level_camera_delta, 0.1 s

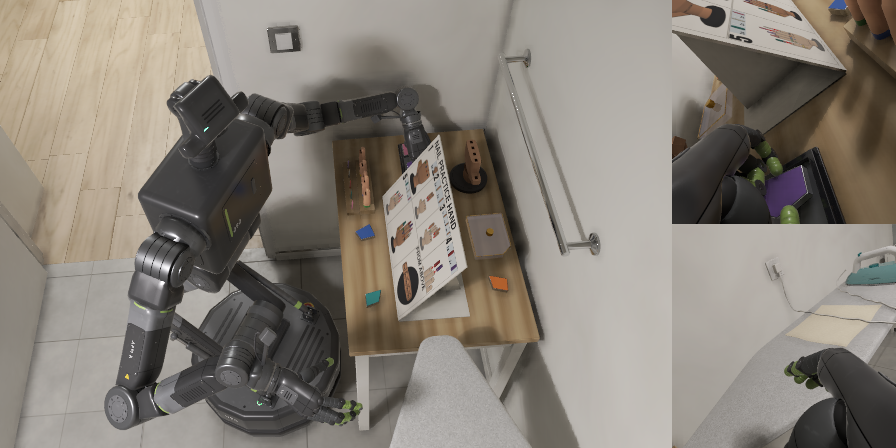R -44 1231 458, 77 52 36, 47 -8 -88, 96, tips 15 -12 123, 21 106 124, 4 106 125, -13 107 122, -28 104 102. L 182 1511 1267, 13 99 1, -22 2 98, 19, tips 16 -23 107, 17 -69 108, 6 -45 63, -10 -43 56, -22 -42 51. Base. Camera 1525, -4 82 57, 100 5 0

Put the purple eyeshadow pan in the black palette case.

R500500500500500500500 L497500499500500500485t500492497i501510496m500501501r500500500l501501500 B500500500
